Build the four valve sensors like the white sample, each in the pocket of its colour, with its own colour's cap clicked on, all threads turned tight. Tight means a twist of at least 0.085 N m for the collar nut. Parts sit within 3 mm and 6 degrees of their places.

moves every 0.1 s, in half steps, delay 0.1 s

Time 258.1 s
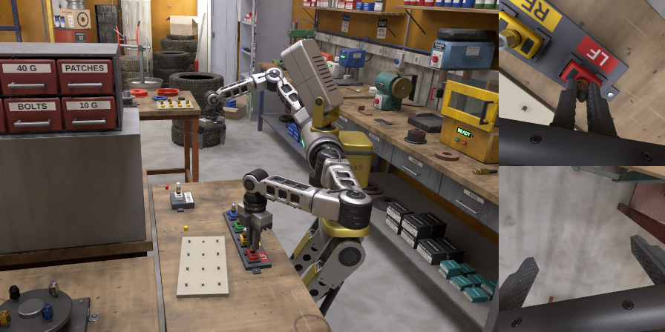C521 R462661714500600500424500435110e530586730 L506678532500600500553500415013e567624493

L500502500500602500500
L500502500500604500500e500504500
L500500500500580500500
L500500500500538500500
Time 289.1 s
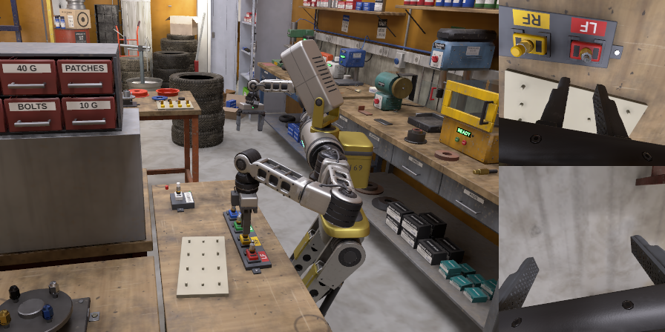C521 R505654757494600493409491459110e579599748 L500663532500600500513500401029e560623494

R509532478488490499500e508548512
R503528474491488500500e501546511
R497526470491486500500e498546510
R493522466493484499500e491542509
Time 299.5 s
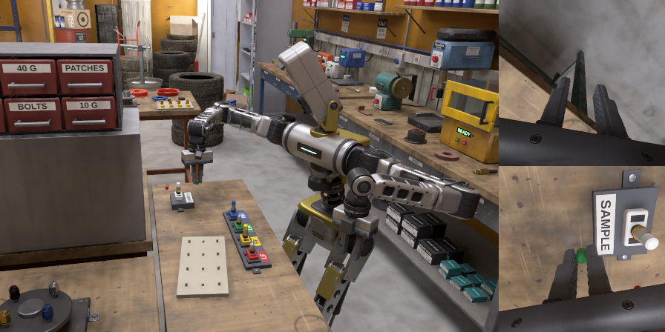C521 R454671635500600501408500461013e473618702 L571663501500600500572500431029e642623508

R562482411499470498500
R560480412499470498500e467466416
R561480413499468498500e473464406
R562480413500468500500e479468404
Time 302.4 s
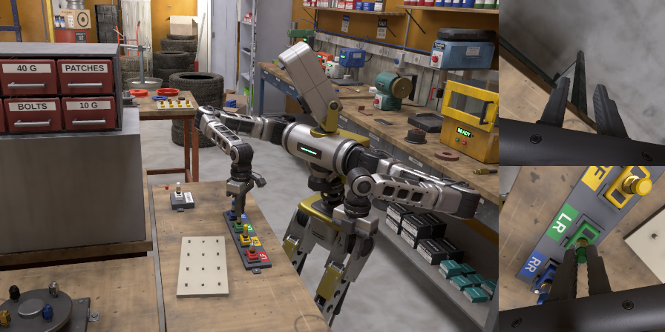C521 R496673576500600500456500410013e462608639 L571663501500600500572500431029e642623508

hold
R500502500500500500500
hold
R500498500
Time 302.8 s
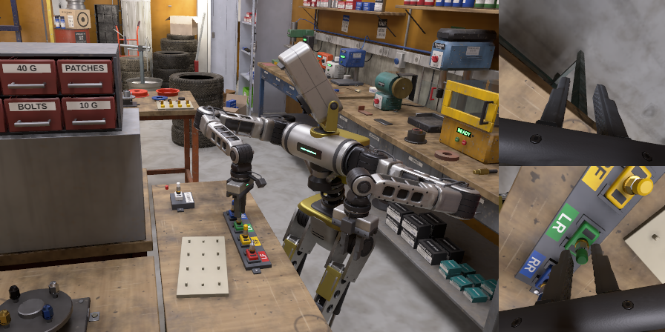C521 R496674576500600500456500410023e462609639 L571663501500600500572500431029e642623508

R500490500
R500484500
R500482500
R500482500
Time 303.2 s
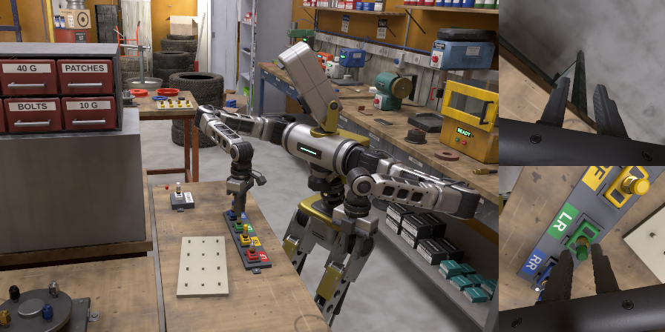C521 R496672576500600500456500410023e462608639 L571663501500600500572500431029e642623508

R500488500
hold
hold
R500500500500500500477
hold
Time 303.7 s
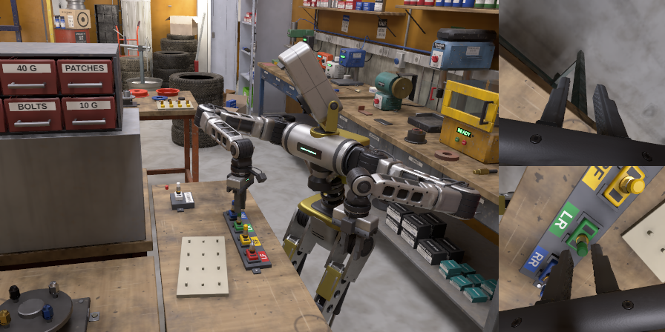C521 R496669576500600500456500410023e463607640 L571663501500600500572500431029e642623508

hold
hold
R500502500
R500508500
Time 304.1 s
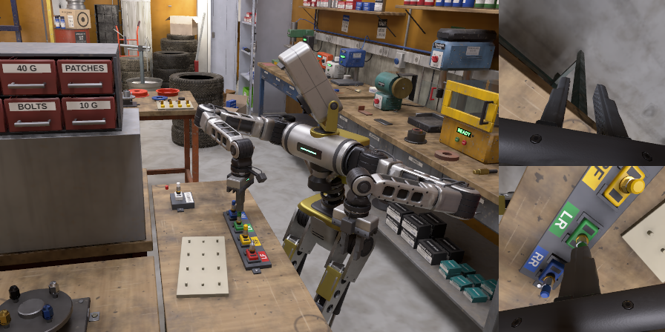C521 R496669576500600500456500410000e463607640 L571663501500600500572500431029e642623508

R500514500
R500518500
R500518500
R500526500
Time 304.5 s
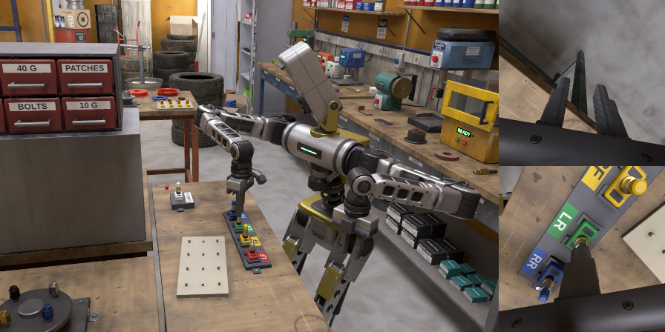C521 R496671576499600500456499410000e462607639 L571663501500600500572500431029e642623508

R500532500
hold
R500532500
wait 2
R498500501
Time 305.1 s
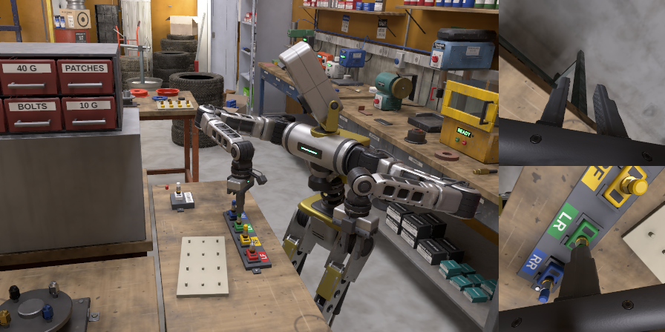C521 R496671576499600499456499410000e462608639 L572663502500600500572500431029e642623509

R495468504501500497529
R481440520
R464434541
R445458562
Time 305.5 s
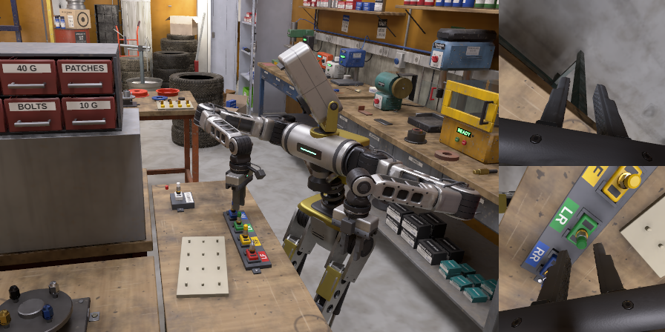C521 R494665578500600500456500410029e462605643 L571663501500600500572500431029e642623508

R432484575e491500597
R429500583
R429508583
R426512582
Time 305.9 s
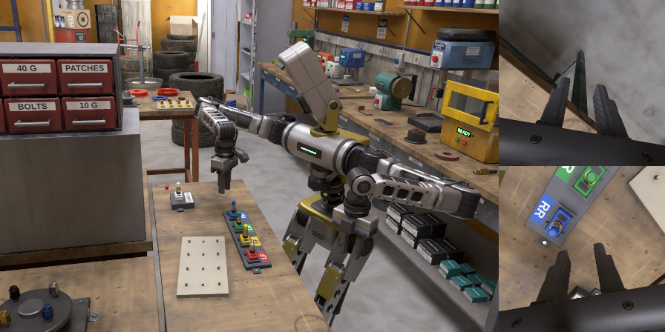C521 R480659594500600499456500410029e461605663 L571663501500600500572500431029e642623508

R426512582
R426512582
R426512582
R426512582
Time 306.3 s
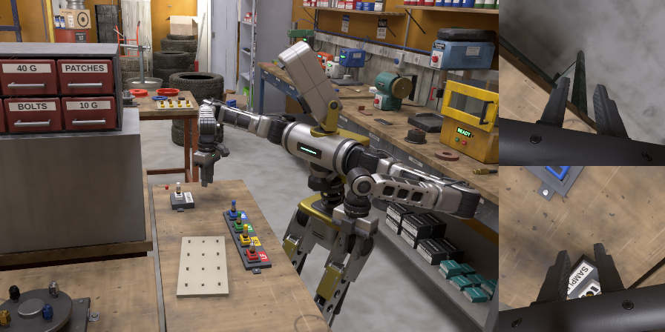C521 R464662612500600499456500410029e464612684 L571663501500600500572500431029e642623509

R428512581e530516563
R428512581e529510552
R425512580e524518542
R426512582e523516535
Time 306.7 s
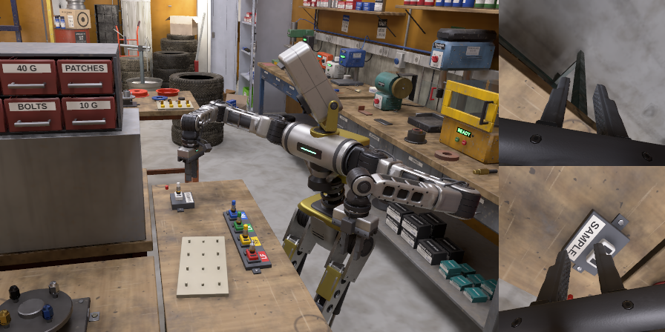C521 R447664630500600500456500410029e470616698 L571663501500600500572500431029e642623508

R428514581
R427516579
R429524578
R437540572
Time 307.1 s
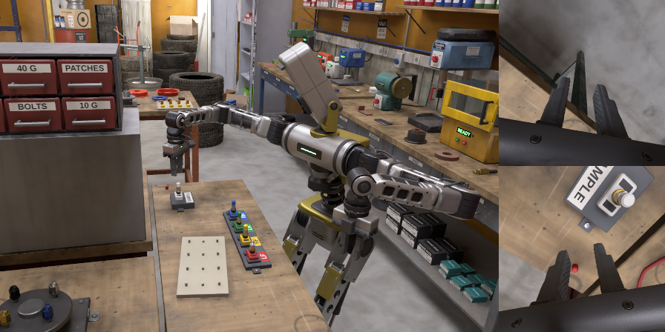C521 R433667646500600500456500410029e474620705 L571663501500600500572500431029e642623508

R447554561
R466554536
R485546514
R496526502
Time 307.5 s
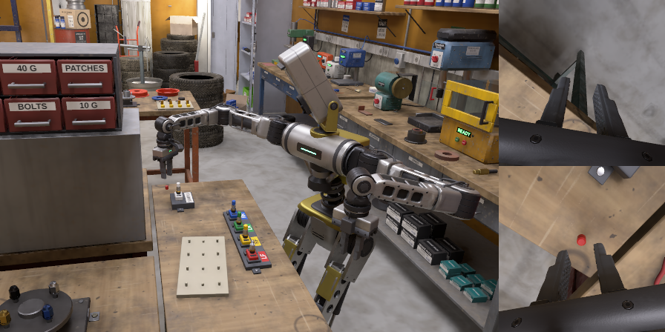C521 R419678661501600500456500410029e475622706 L571663501500600500572500431029e642623508

R500508500
hold
hold
R502510499
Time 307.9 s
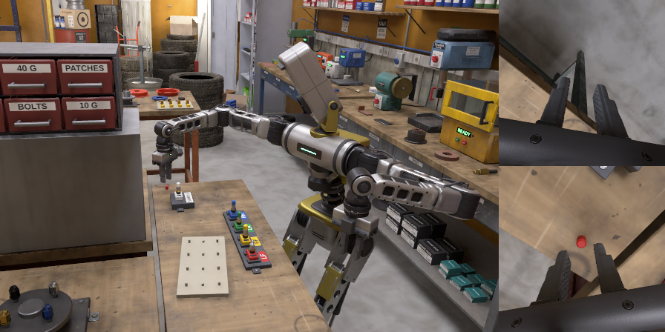C521 R419681661500600500456500410029e475622706 L571663501500600500572500431029e642623508

R504520498
R504522498
R502518499
R502516499
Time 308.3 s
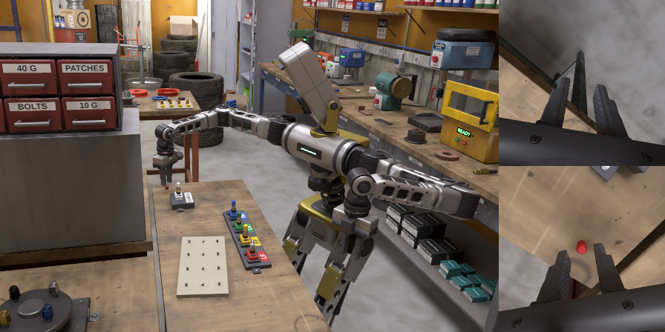C521 R419685661500600500456500410029e475623706 L571663501500600500572500431029e642623508

R502516499
R500516500
R500516500
R500510500
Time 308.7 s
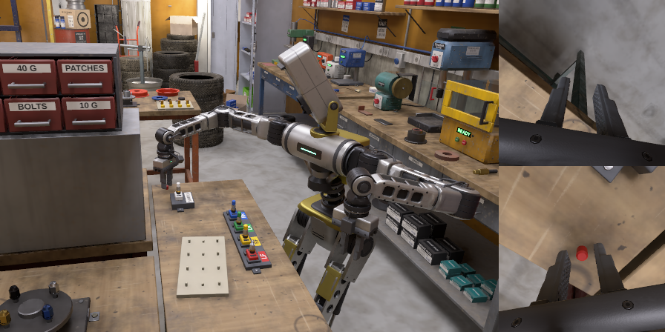C521 R420689661500600500456500410029e475624706 L571663501500600500572500431029e642623508

hold
hold
R500500500500500500471
hold
hold
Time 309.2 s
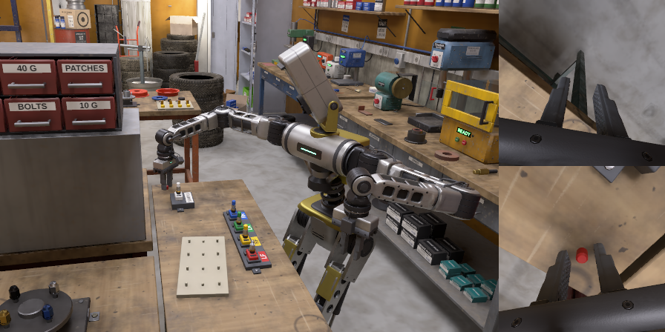C521 R420690661500600500456500410019e475624706 L571663501500600500572500431029e642623508

hold
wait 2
R500468500
R502436499
R505416496
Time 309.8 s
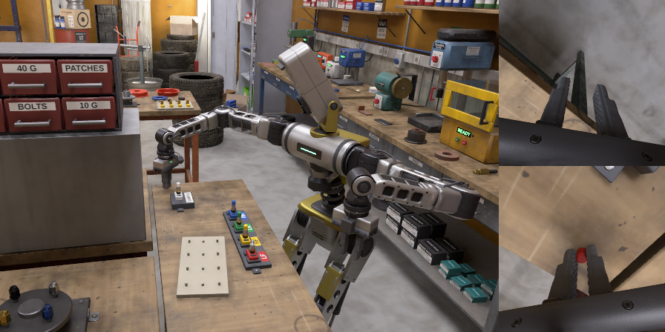C521 R419687661500600500456500410013e475623706 L571663501500600500572500431029e642623508

R507410488
R522424463
R541444438e491480486
R553466421
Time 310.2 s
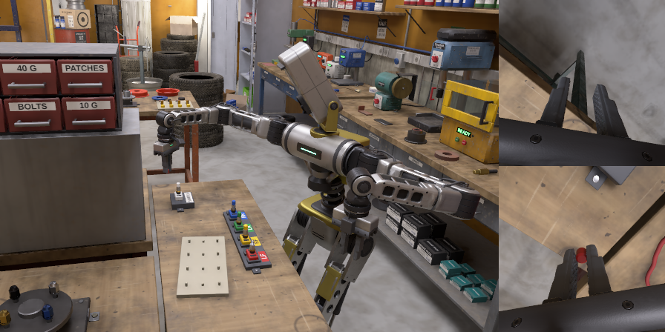C521 R422669657500600500456500410013e475621706 L571663501500600500572500431029e642623508

R557484415
R558496413
R559498410
R560500412
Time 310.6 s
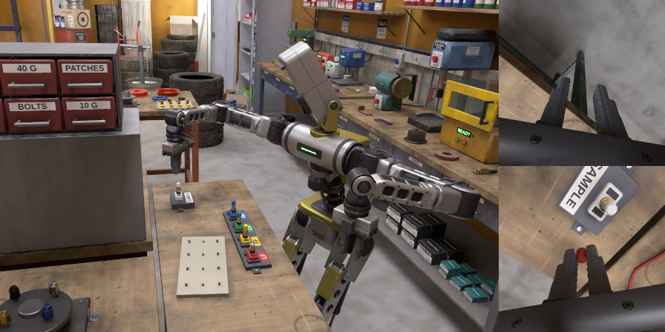C521 R434664639500600500456500410013e471618700 L571663501500600500572500431029e642623508

R560500412e474482450
R560498412e474476441
R558498413500500500500
R558498413
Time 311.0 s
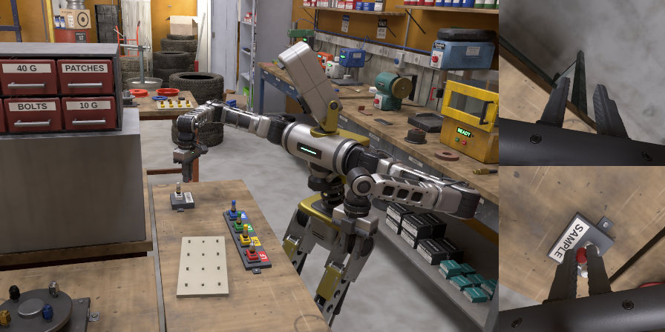C521 R448664619500600500456500410013e465614689 L571663501500600500572500431029e642623508

R560498412
R559500410
R558500413e489480412
R558498413
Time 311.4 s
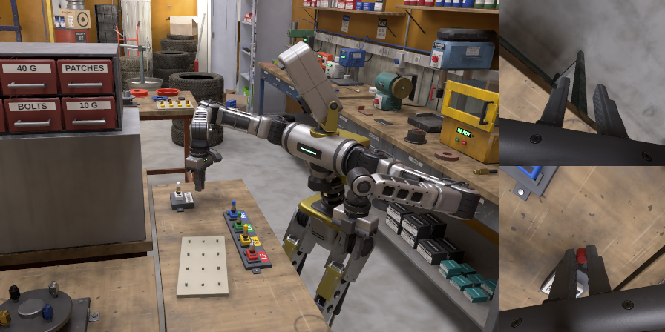C521 R461663600500600501456501410013e460610671 L571663501500600500572500431029e642623508

R558498413
R560500412
R560498412
R560498412
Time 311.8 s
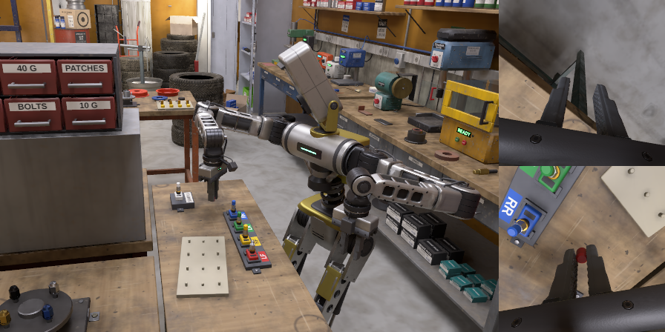C521 R474663580500600501456501410013e460607650 L571663501500600500572500431029e642623508

R558498413
R557498411e536492408
R560498412e544490410
R560498412
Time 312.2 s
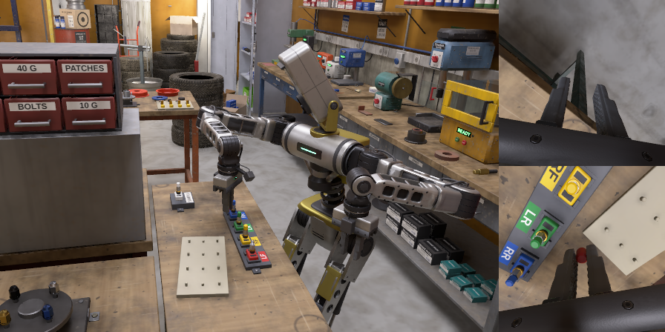C521 R487663560500600501456501410013e467606629 L571663501500600500572500431029e642623508

R558500413
R555502416
R552506422
R538514444
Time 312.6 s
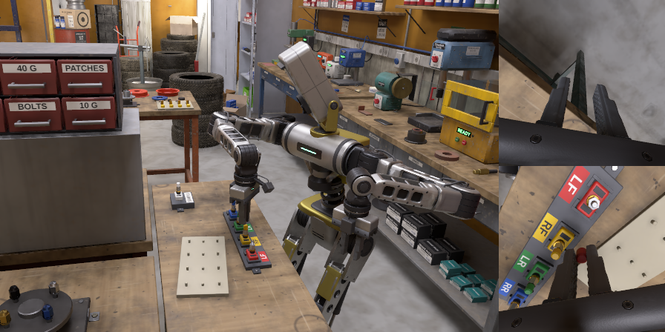C521 R501663541500600501456501410013e479606609 L571663501500600500572500431029e642623508

R521520466
R507514486
R501504497
hold
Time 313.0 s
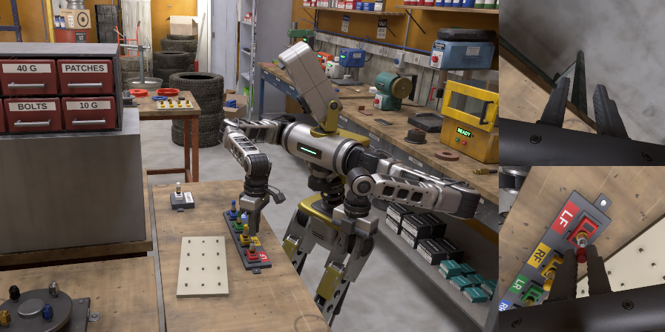C521 R507666532500600501456501410013e487609601 L571663501500600500572500431029e642623508

hold
R498508501
R498518501
R498520501
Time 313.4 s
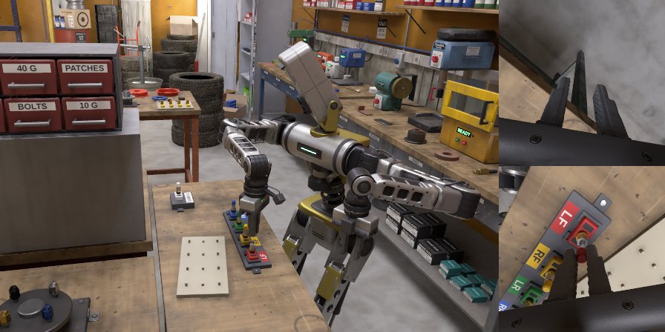C521 R506666532500600500456500410013e487610602 L571663501500600500572500431029e642623508

R497518499
R500518500
R500518500
R500516500
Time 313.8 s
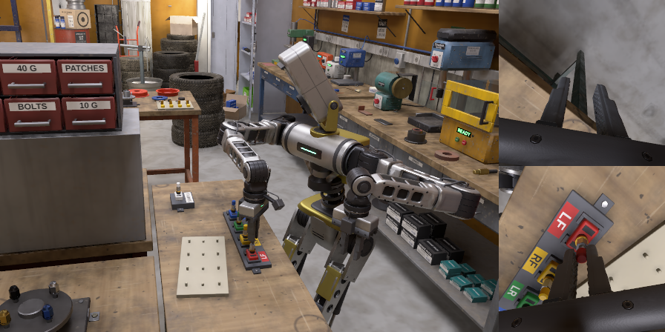C521 R506671532500600500456500410013e486612602 L571663501500600500572500431029e642623508

R500514500
R500508500
hold
hold
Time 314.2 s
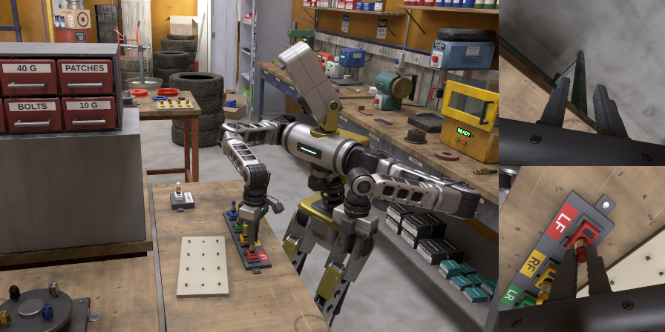C521 R506673532500600500456500410013e486613601 L571663501500600500572500431029e642623508

R500502500500500500510
hold
hold
hold
R500494500
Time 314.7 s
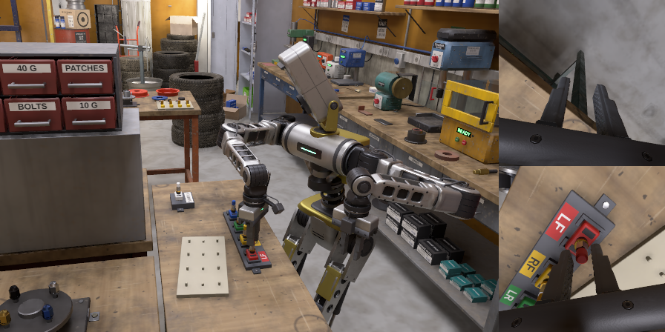C521 R506674532500600500456500410023e486613601 L571663501500600500572500431029e642623508

R500486500
R500482500
R500482500
R500484500
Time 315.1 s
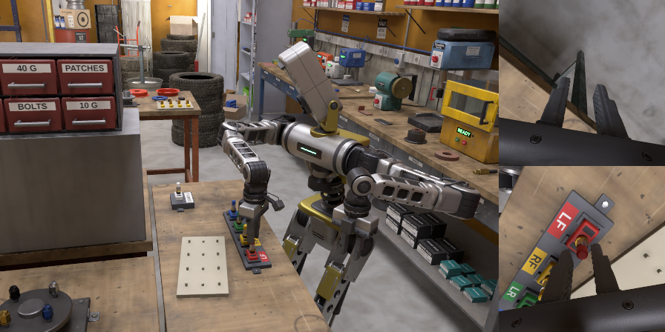C521 R506671532500600500456500410023e486612602 L571663501500600500572500431029e642623508

hold
hold
R500502500500500500477
hold
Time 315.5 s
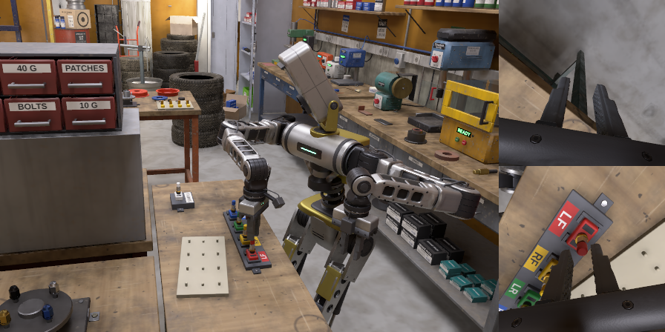C521 R506669532500600500456500410023e486611602 L571663501500600500572500431029e642623508

hold
hold
hold
R500506500
R500514500
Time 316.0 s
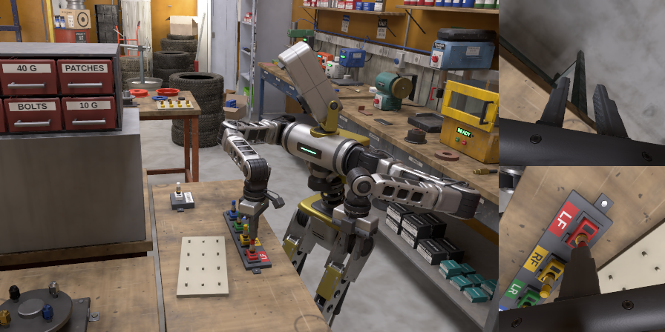C521 R506669532500600500456500410000e486611602 L571663501500600500572500431029e642623508

R500518500
R500518500
R500526500
R500532500
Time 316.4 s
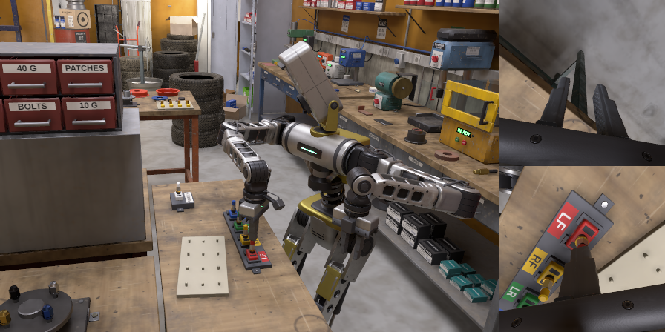C521 R506671532500600500456499410000e486612602 L571663501500600500572500431029e642623508

hold
hold
R500506500
R501482502
R504456513
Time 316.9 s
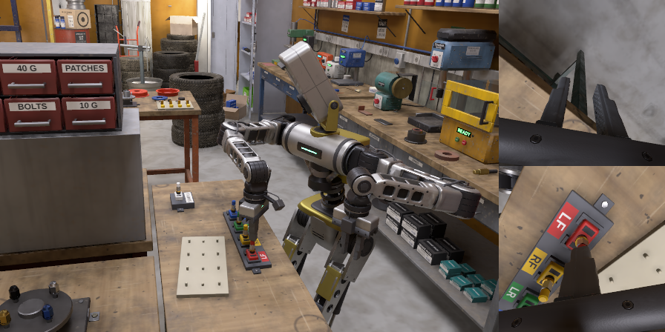C521 R506671533500600500456499410000e486612602 L572663502500600500572500431029e642623509

R509440533500500500529
R515444555
R518454571
R521462576
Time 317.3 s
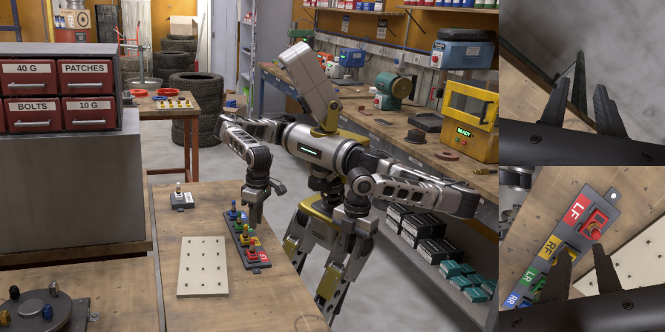C521 R508662538500600500456500410027e482606607 L571663501500600500572500431029e642623508

R521468572
R517478554
R510490535
R504496518
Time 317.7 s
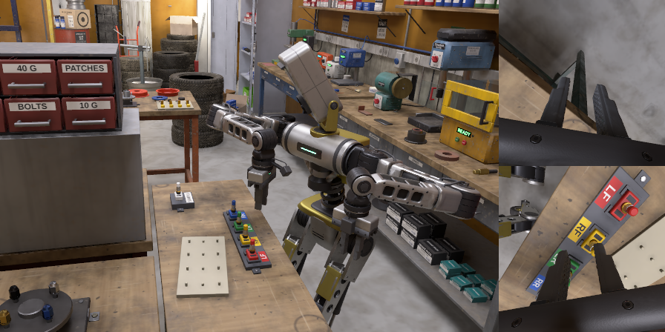C521 R512654553500600500456500410029e476600617 L571663501500600500572500431029e642623508

hold
hold
hold
hold
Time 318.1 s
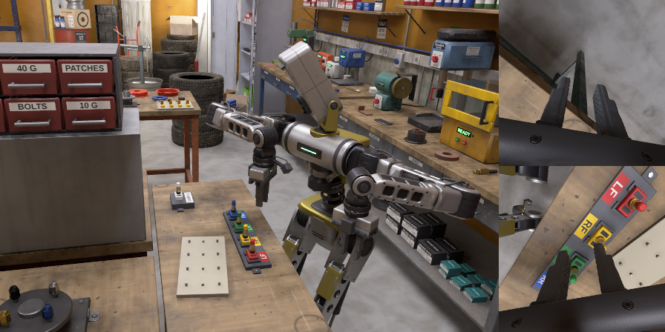C521 R513653557500600500456500410029e475600618 L571663501500600500572500431029e642623508

hold
hold
hold
hold
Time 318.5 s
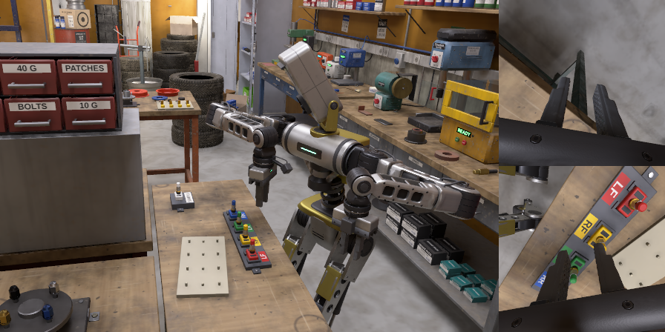C521 R513653557500600500456500410029e475600618 L571663501500600500572500431029e642623508

hold
hold
hold
hold
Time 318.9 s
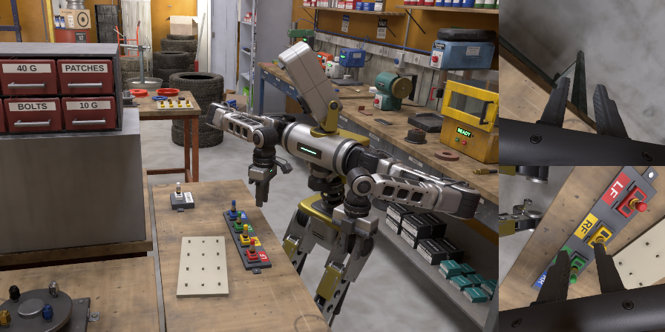C521 R513653557500600500456500410029e475600618 L571663501500600500572500431029e642623508

done
